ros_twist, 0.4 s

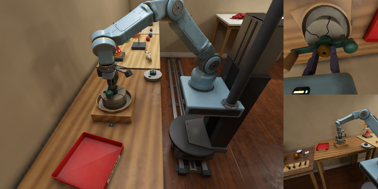R 572 308 162, 2 0 -100, 0 100 0, 30. Base. Camera 382 834 557, 7 -77 -64, -100 -8 -2

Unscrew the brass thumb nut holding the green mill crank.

twist: {linear: {x: -0.028, y: -0.015, z: 0.000}, angular: {x: -0.01, y: 0.00, z: 2.04}}
gripper: {position: 0.000}
cmd_vel: {linear: {x: 0.000, y: 0.000}, angular: {z: 0.000}}
